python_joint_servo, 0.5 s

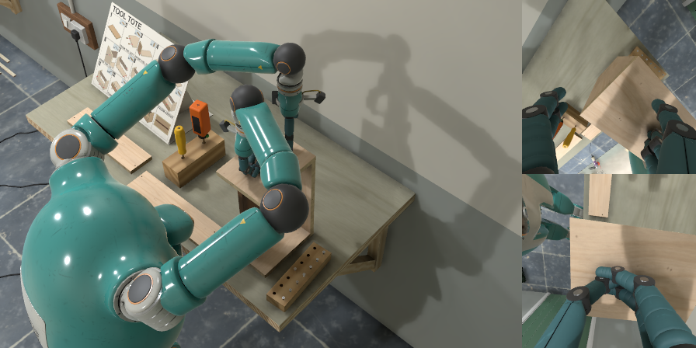R joints 125 42 -82 95 -59 89 -127, 374 6 337, 1 0 -100, 89 45 1, 0, tips 0 12 137, 12 -9 138, -12 -6 138. L joints 117 35 -73 62 -72 105 -68, 504 42 371, 1 0 -100, -55 -84 -1, 122, tips 0 71 146, 12 -69 147, -12 -68 147. Torso joints 487. Base. Camera -128 -983 1605, 31 58 -76, 87 -50 -3
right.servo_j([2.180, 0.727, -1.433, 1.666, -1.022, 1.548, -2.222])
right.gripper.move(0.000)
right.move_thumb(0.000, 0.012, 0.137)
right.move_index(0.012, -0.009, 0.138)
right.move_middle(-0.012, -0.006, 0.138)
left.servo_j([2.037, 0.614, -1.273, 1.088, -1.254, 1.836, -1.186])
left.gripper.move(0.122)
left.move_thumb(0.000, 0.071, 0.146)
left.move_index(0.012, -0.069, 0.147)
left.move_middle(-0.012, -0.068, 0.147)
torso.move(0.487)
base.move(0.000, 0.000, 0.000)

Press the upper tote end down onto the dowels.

right.servo_j([2.184, 0.733, -1.433, 1.681, -1.017, 1.550, -2.215])
right.move_thumb(0.000, 0.027, 0.125)
right.move_index(0.012, -0.019, 0.133)
right.move_middle(-0.012, -0.019, 0.133)
left.servo_j([2.038, 0.931, -1.341, 1.406, -1.152, 1.785, -0.956])
left.gripper.move(0.085)
left.move_thumb(0.000, 0.054, 0.145)
left.move_index(0.012, -0.046, 0.147)
left.move_middle(-0.012, -0.046, 0.146)
torso.move(0.486)
